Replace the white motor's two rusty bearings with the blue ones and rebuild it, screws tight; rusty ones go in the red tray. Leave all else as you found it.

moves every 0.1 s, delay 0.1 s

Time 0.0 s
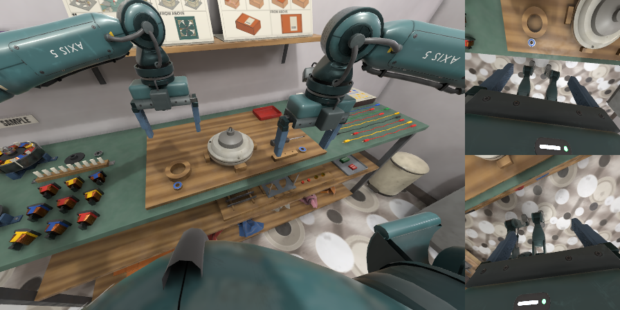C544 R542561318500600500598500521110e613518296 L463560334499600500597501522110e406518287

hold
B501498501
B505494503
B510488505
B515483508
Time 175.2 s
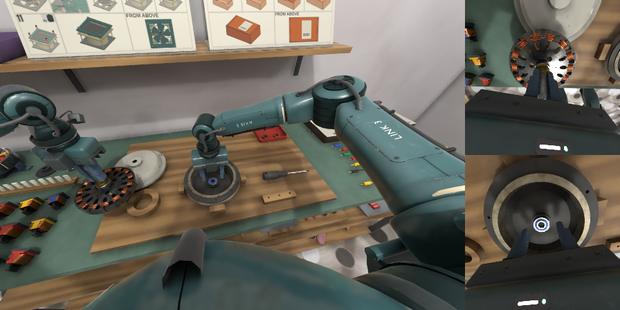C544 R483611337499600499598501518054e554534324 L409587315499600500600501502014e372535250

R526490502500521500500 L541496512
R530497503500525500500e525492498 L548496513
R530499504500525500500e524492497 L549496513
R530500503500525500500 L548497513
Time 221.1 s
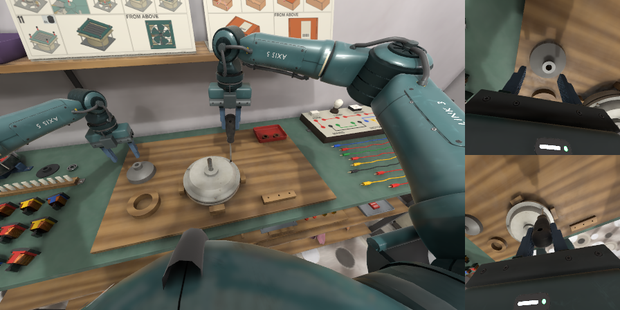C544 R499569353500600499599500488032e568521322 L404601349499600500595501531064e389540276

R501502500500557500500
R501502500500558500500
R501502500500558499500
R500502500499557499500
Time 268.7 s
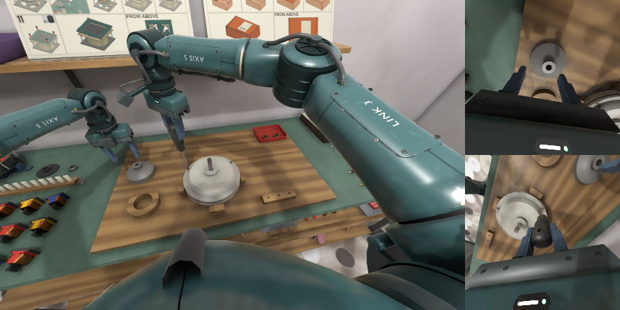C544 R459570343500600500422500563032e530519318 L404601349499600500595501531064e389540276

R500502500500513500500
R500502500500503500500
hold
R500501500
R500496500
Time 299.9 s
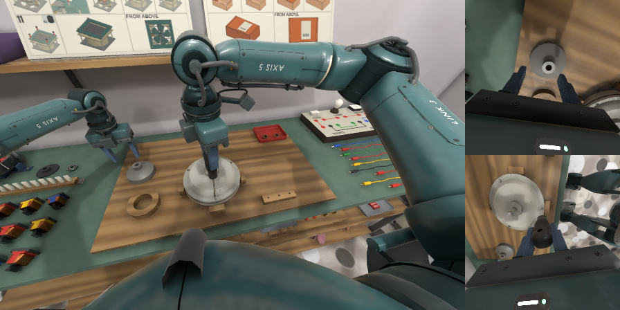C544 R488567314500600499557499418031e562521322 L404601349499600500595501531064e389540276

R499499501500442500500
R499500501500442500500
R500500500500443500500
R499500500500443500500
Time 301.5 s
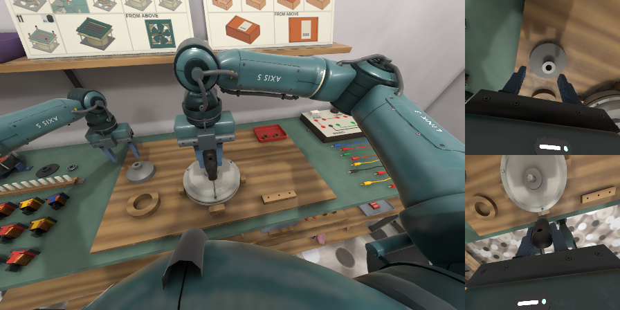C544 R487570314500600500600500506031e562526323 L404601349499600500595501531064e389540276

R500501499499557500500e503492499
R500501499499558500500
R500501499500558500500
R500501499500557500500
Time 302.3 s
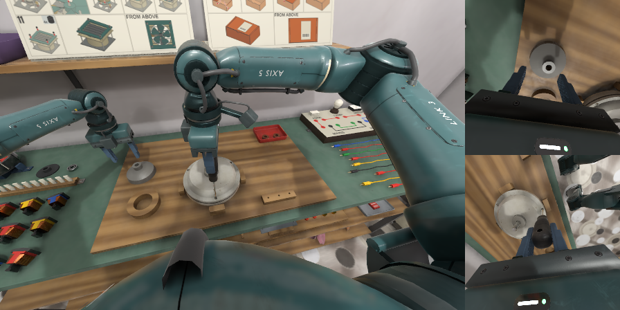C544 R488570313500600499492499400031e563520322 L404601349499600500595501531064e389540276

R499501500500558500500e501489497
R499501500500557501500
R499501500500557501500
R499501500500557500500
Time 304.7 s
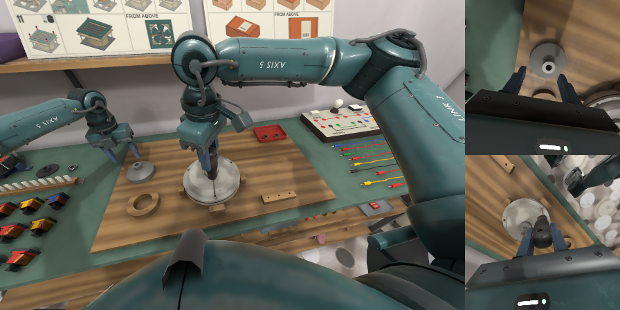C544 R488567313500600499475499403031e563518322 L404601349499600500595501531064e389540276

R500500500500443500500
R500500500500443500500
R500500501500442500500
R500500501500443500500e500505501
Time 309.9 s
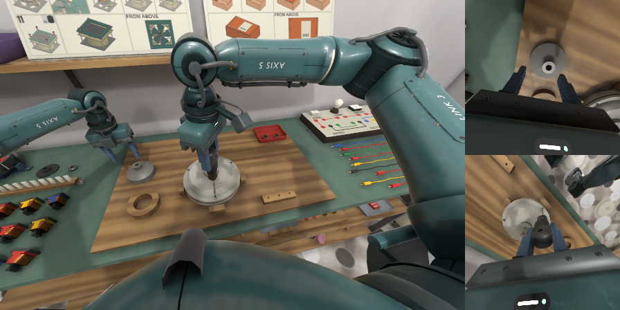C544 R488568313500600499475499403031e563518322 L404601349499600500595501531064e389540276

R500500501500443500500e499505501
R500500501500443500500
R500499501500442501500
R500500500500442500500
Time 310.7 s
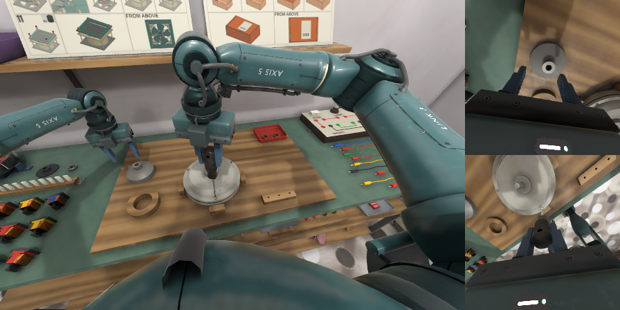C544 R487567314500600500599500489031e562525323 L404601349499600500595501531064e389540276

R499500500500443500500
R499500499500443500500e501498500
R499500499500446500500e503491499
R500505500501466500500
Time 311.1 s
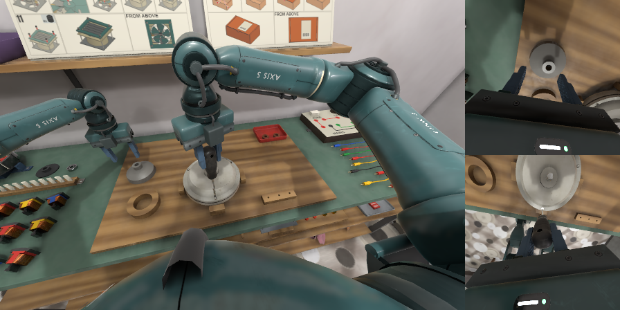C544 R487568314499600499574501568031e561527323 L404601349499600500595501531064e389540276

R500510500500491500500
R501507501500520500500
R501503500500543500500
R501502500500553500500e503493499
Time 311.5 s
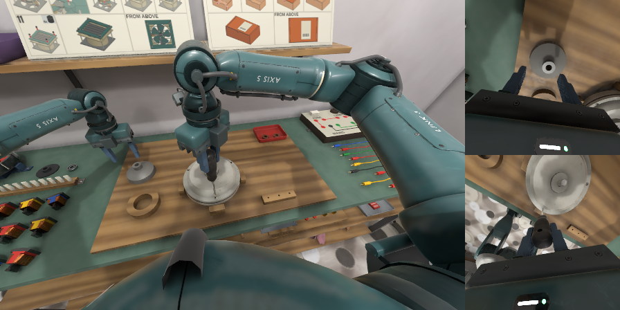C544 R487570314499600500561501579032e562526323 L404601349499600500595501531064e389540276

R501502500499556500500
R501502500499556500500
R500502499499555500500
R500502499499555500500e501491498
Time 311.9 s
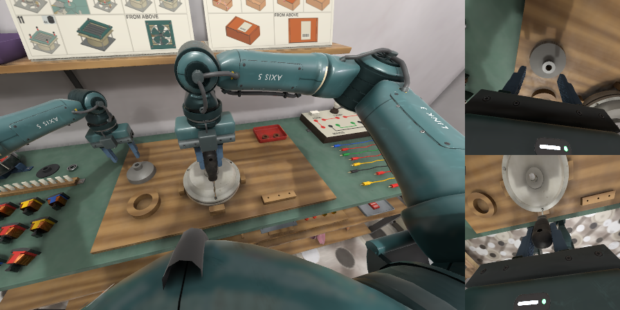C544 R487570314500600500599500512031e562524323 L404601349499600500595501531064e389540276

R500502499499555500500
R500502499499556500500
R500502499499555500500
R500502498500556500500
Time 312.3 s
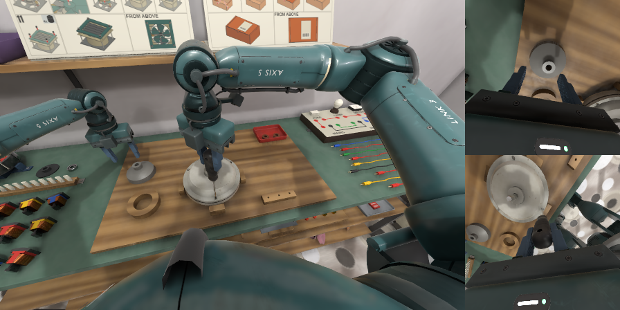C544 R488570314500600500577499436031e562520322 L404601349499600500595501531064e389540276

R500502498500556501500
R500502499499555501500e502490497
R499502500499556501500
R499502499499556500500e500496499
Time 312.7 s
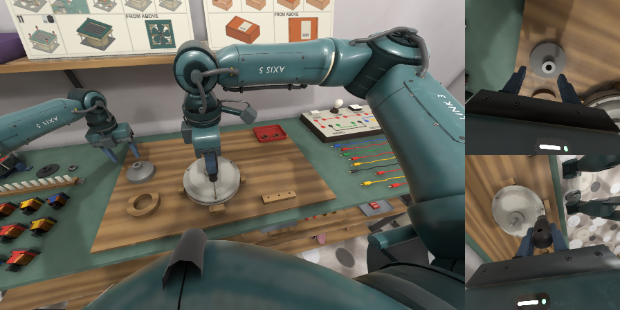C544 R488570313500600499506499400031e563516321 L404601349499600500595501531064e389540276

R499502499500556500500
R499502499500555500500
R499502500500552500500
R499502500499534500500
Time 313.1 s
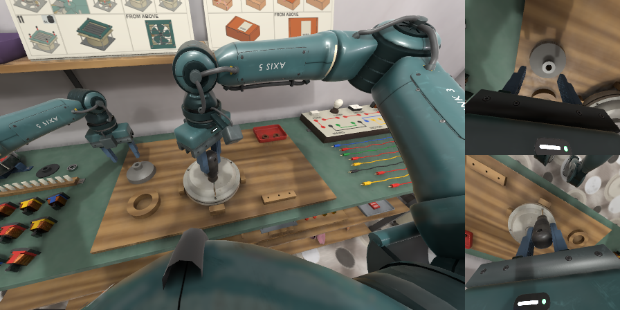C544 R487570313500600499432500426031e563513320 L404601349499600500595501531064e389540276

hold
R500502500500504501500
hold
hold
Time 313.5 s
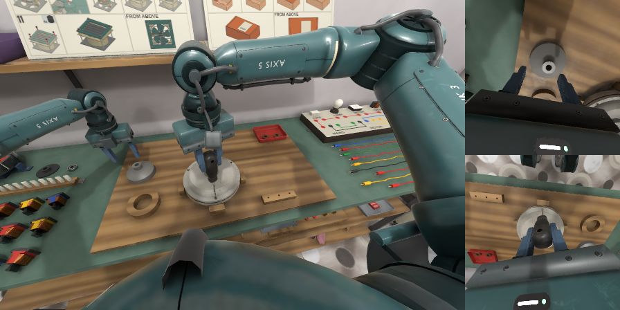C544 R487570313500600499414499449031e563512320 L404601349499600500595501531064e389540276

R499502501500518500500
R499502501500534500500
R499502501500540500500
R500502501500539500500
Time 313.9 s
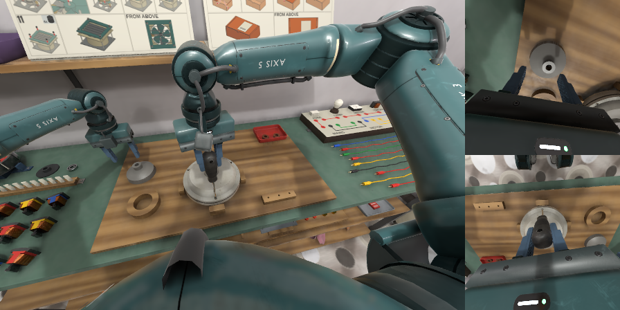C544 R487570313500600499405500469031e563511320 L404601349499600500595501531064e389540276

R500502501500526500500
hold
hold
hold
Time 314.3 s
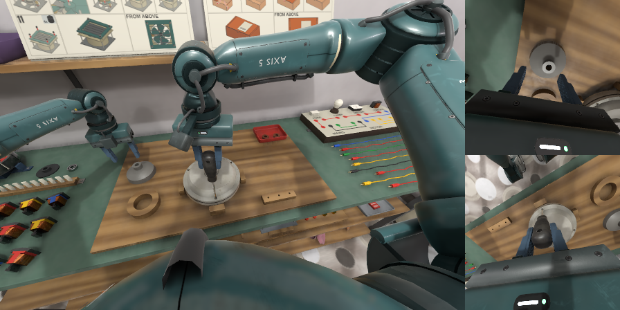C544 R487570313499600499400500503032e563509319 L404601349499600500595501531064e389540276

R500502500500496500500 L504507501500500500484
R500502500500491500500 L508514503
R500501500500492500500 L509522503
R501499500 L508526502
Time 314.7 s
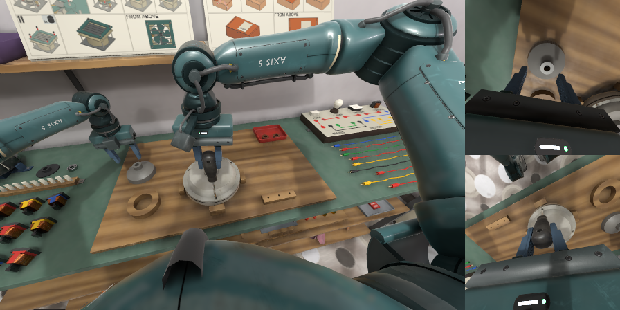C544 R487570313500600499400500497032e563510319 L406604350499600500595501531055e390541277

R500495500 L505525501
R500490500 L501518501500500500479
R500485500 L500510501
R501482501500499500500
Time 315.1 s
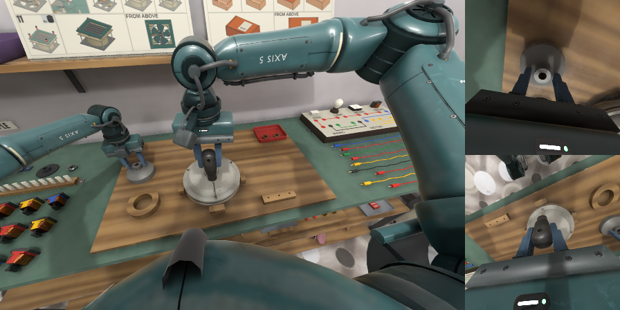C544 R487568313500600499400500494032e563509319 L408614350499600500595501531039e392546278

R507482503500493500500
R514484506500485500500
R528490511500471500500
R540497516500459500500e539510496
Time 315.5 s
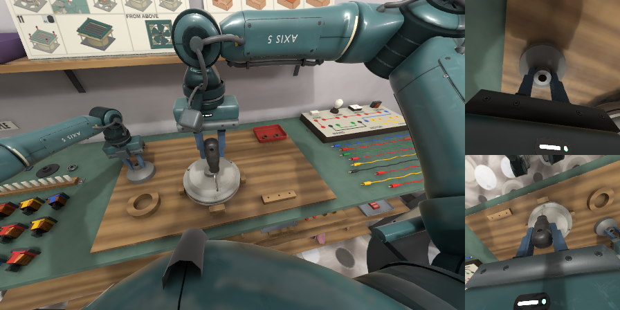C544 R490561315500600499402499483032e566507318 L408614350499600500595501531031e392546278

R546501519500453500500
R549500520500449500500
R549500519500448500500
R549500520500449500500
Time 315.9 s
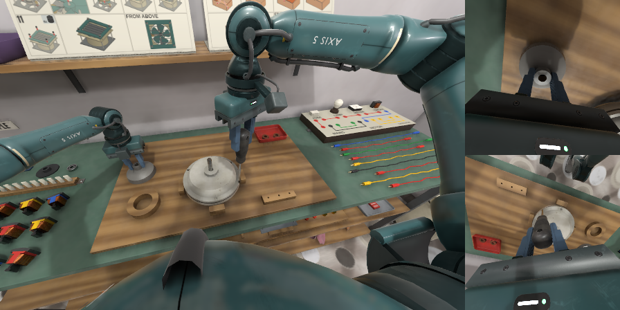C544 R509560322499600499434499425032e584514315 L408614350499600500595501531031e392546278

R548501520500451499500
R546503520500456498500
R543507519500467497500
R539510517501478495500e519507487
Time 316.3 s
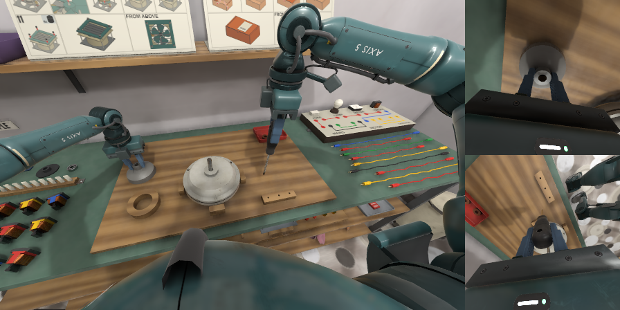C544 R530561331501600499499499400032e600522309 L408614350499600500595501531031e392546278

R536513517501488493500e515504489
R535516517501494492500
R534518516502498491500
R534519516502499491500
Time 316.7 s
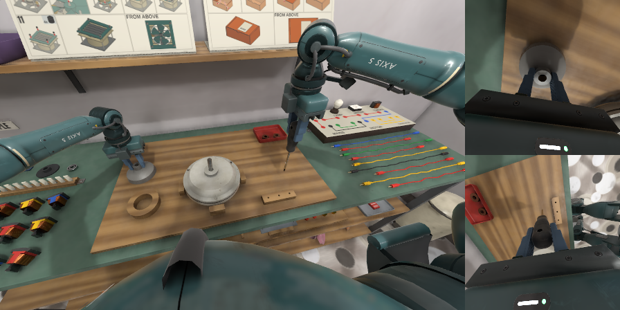C544 R546566339509600501521499402032e607525304 L408615350499600500595501531031e392546278

R533519516502500491500
R533519516502500492500
R531519515502500492500
R527517513502500493500
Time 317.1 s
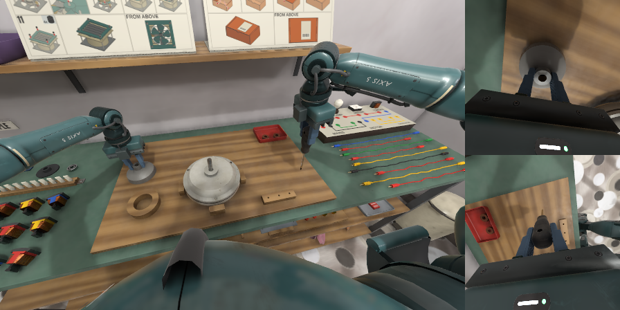C544 R561575346522597504521499402032e611528301 L408615350499600500595501531031e392546278

R518516508501500495500
R510515505
R504514502
R501512500
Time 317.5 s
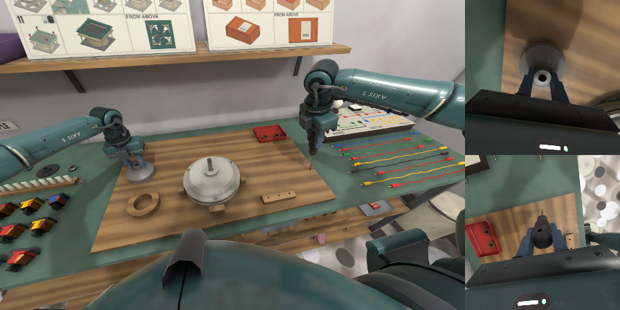C544 R569582350529595505521499402032e613531300 L408615350499600500595501531031e392546278

R499507500
R499502500
R500502500500500500500
hold
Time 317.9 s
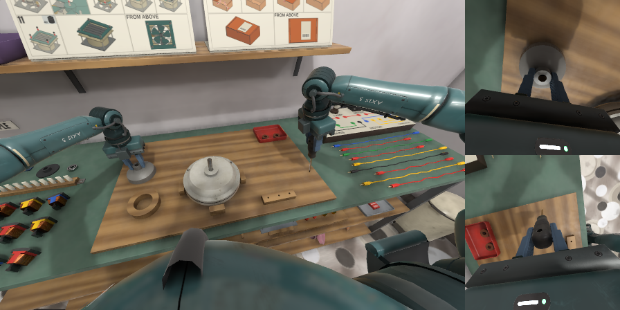C544 R570585350530595505521499402032e613532300 L408615350499600500595501531031e392546278

R497503500500500502506
R482510497499500508500
R465519493497500516500e497503503
R460525492495500519500 L500500500
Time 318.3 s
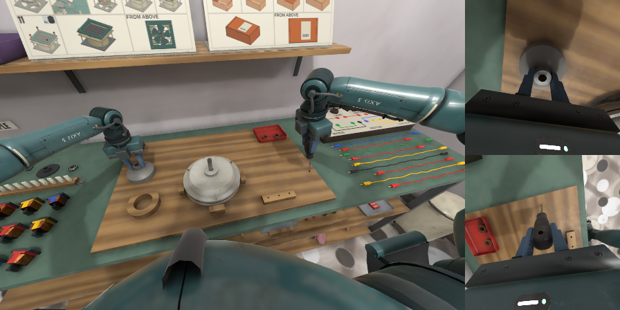C544 R564587349523597504521499402032e612533301 L408615350499600500595501531031e392546278

R462528492496500519500
R466530493498500514500
R471531494499500507500
R475531495
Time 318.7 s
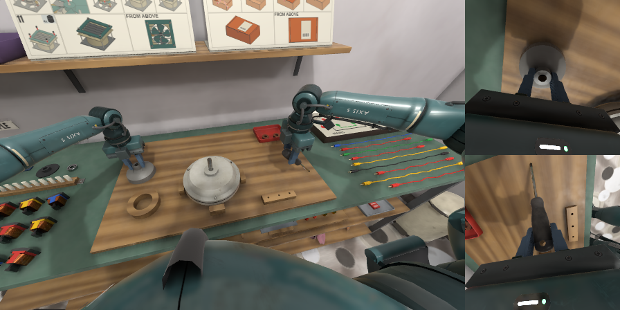C544 R549599346501600500521499402032e610536302 L408614350499600500595501531031e392546278

R479532495
R483531496
R486531497500500501500
R490530498
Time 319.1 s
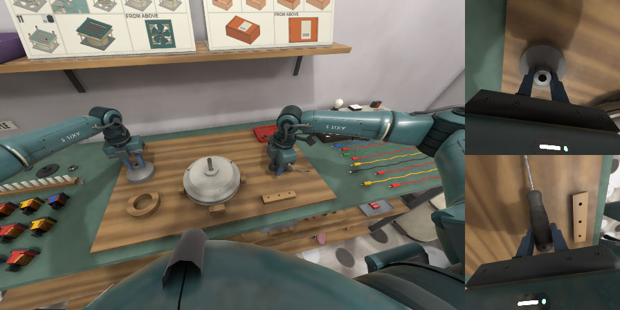C544 R541612344501600499521499402032e605541307 L408614350499600500595501531031e392546278

R493527499
R495518499500500501500
R496510499
hold
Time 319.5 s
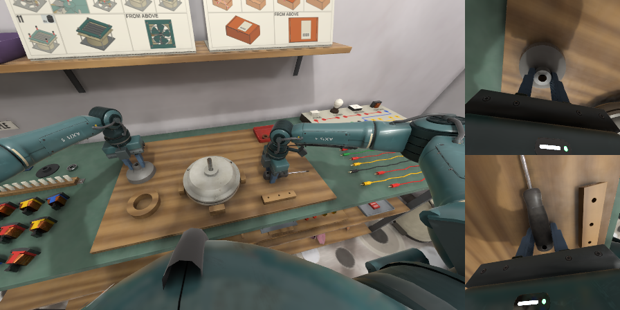C544 R538622343500600499521499402032e602546309 L408614350499600500595501531031e392546278

hold
R500500500
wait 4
R500501501
hold
R500500500
hold
hold
R500500500500500500518 L500491500
L502481500
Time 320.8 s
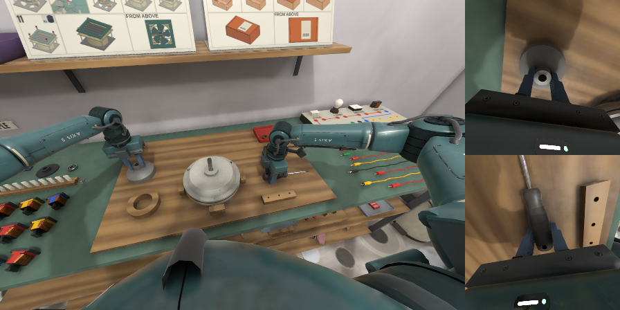C544 R537623343500600499521499402032e601547309 L408614350499600500595501531031e392546278

L512470498
L523464495
L533463494
R500499500 L541467492e505483506
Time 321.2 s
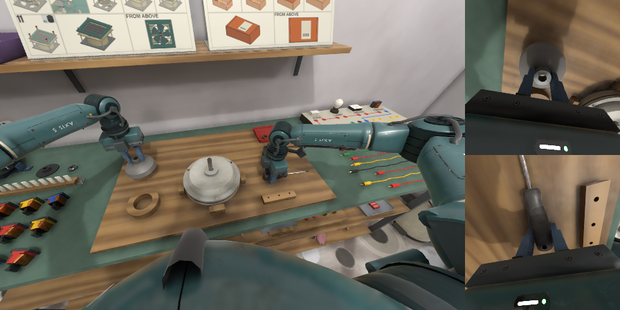C544 R537623343500600499521499402035e601547309 L413603349499600500595501531031e391541278

R500495500 L545470492e509483508
R500487500 L545471491
R500476500 L545472491499500499500
R500466500 L546472492499501499500
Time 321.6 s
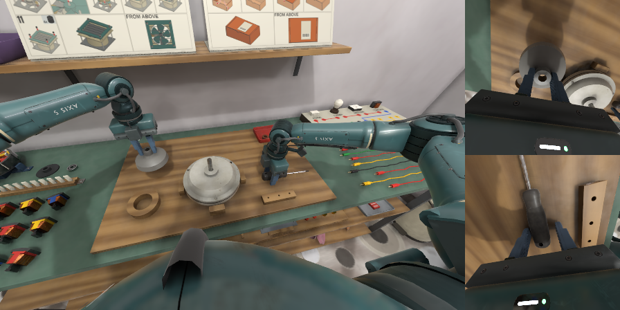C544 R537621343500600499521499402050e602546309 L431589346499600500595501531031e394534281

R500460500 L547476492499504500500
R500456500e503481499 L550480491500506500500
R500457500e503481499 L552486490500508500500
R500462500e502484498 L552490491500511500500
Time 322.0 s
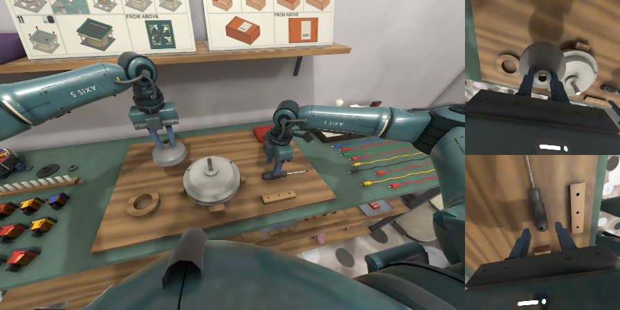C544 R537604343500600499521499402050e604539308 L452579342499600500596501526031e402529287

R500473500 L552494491500513500500
R500483500 L551496491500513499500
R500492500 L541504493500510499500
L529514495500507500500
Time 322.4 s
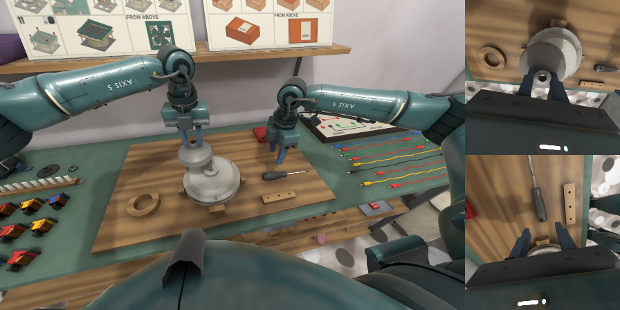C544 R537592343500600499521499402050e604535308 L474576338499600500600501509031e415527293

L515523498500504500500
L505527500
L500524500
L499518500
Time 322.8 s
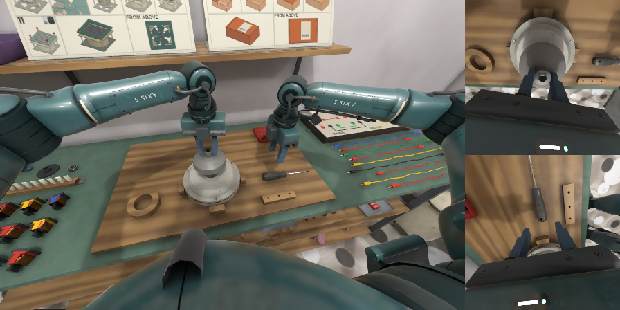C544 R537591343500600499521499402050e604534308 L482584337499600500600501502031e421532296

L499516500
L500517500
L500517500
L500515500
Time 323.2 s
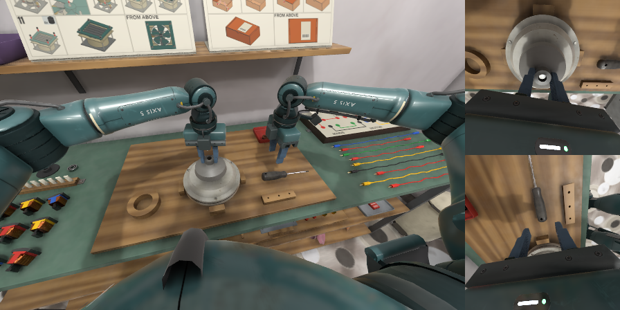C544 R537591343500600499521499402050e604534308 L482592337499600500600501502031e420536296

L500509500
hold
hold
L500501500500500500521
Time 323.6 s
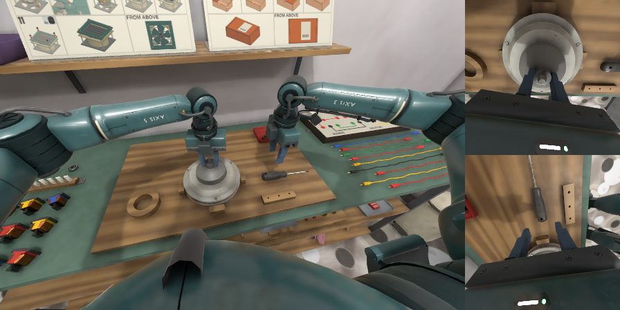C544 R537591343500600499521499402050e604534308 L482596337499600500600501502031e420538296

hold
hold
hold
hold
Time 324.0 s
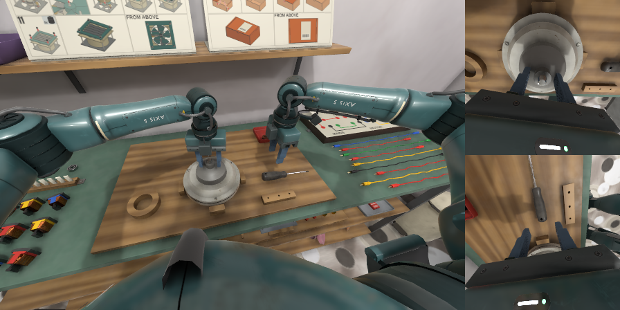C544 R537591343500600499521499402050e604534308 L482596337499600500600501502052e420538296

hold
L500495500
L499488500
L494481497
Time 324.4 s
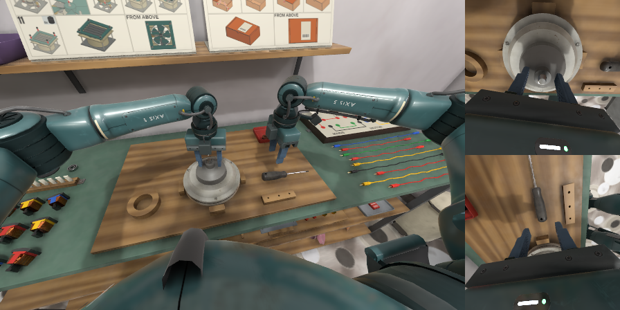C544 R537591343500600499521499402050e604534308 L482595337499600500600501502052e420537296

L485476492500498500500
L474478487500496500500
L462484482500495500500
L455490478500495500500
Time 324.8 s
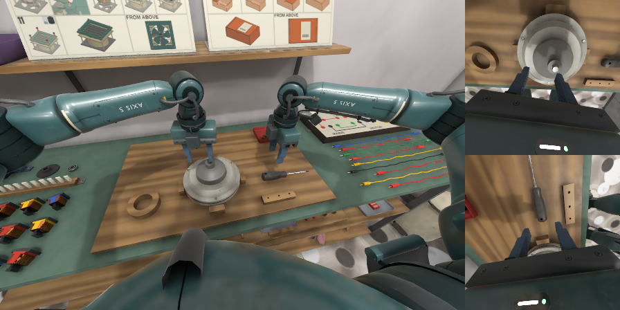C544 R537591343500600499521499402050e604534308 L474586333499600500600501506052e413533293

L453491477499495500500
L453491477499494500500
L454492477500494500500
L454492477500494500500e465496465
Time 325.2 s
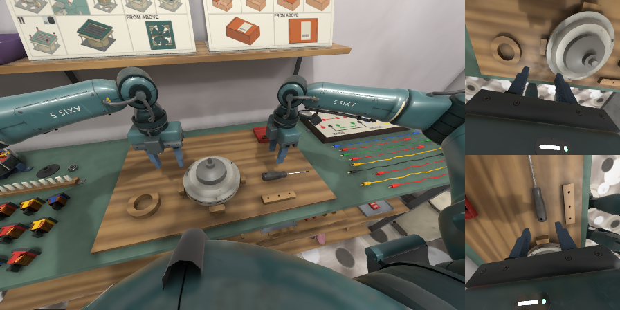C544 R537591343500600499521499402050e604534308 L454582323500600500599500514052e395532281

L455492478499494500500e469494464
L462493482499495500500
L473495487
L485497493500498501500
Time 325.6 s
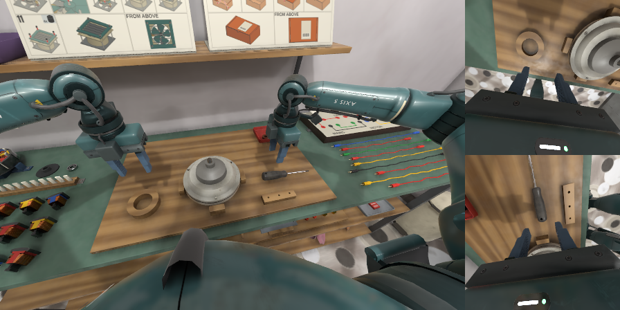C544 R537591343500600499521499402050e604534308 L436578315500600500598500522052e381529266

L494499497
L499500500
hold
hold
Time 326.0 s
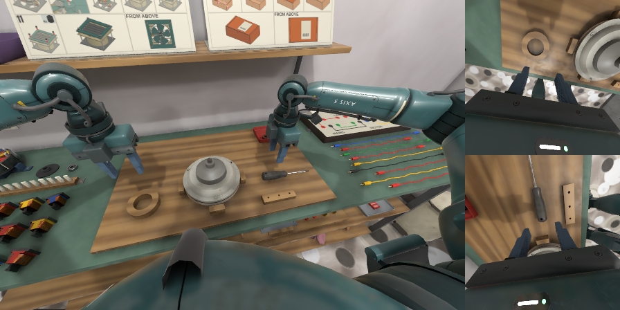C544 R537591343500600499521499402050e604534308 L434578313499600500597501523052e379530263

hold
hold
hold
hold
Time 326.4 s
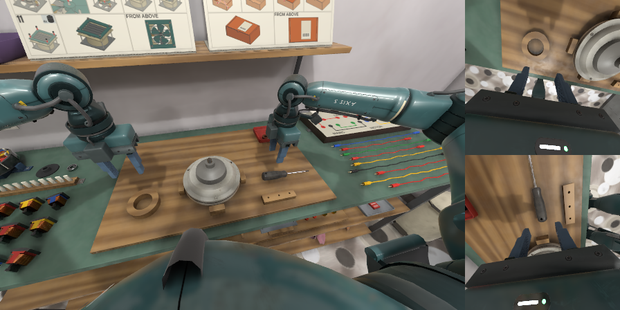C544 R537591343500600499521499402050e604534308 L434578313499600500597501523052e379530263

hold
hold
hold
hold
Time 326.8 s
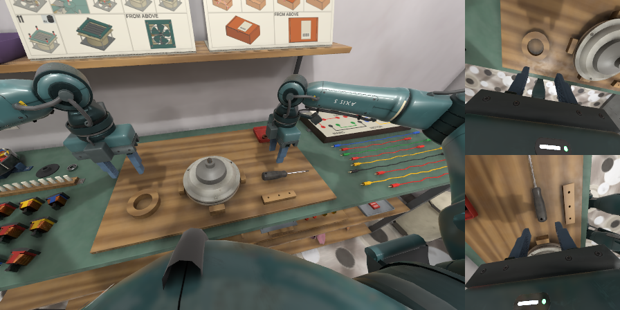C544 R537591343500600499521499402050e604534308 L434578313499600500597501523052e379530263

done
